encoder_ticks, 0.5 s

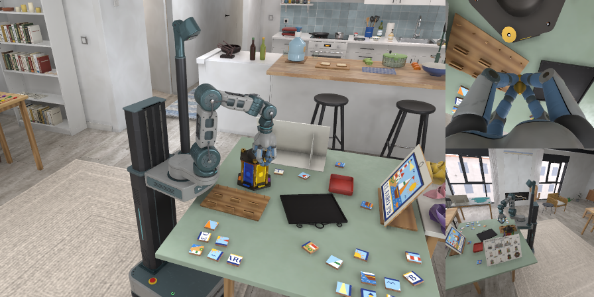R joints 10 -65 -4 119 0 64 54, 394 210 1009, 0 0 -100, 100 0 0, 12, tips 0 -16 156, 16 0 157, 0 15 157, -15 0 157. Torso joints 587. Base. Camera 1040 -1070 1801, -51 73 -45, 82 57 0
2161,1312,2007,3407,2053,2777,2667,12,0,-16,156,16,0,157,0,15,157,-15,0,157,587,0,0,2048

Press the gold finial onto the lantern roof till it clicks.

2011,1283,1975,3292,2044,2925,2854,0,0,-4,150,-5,0,145,0,-7,144,7,0,144,587,0,0,2048
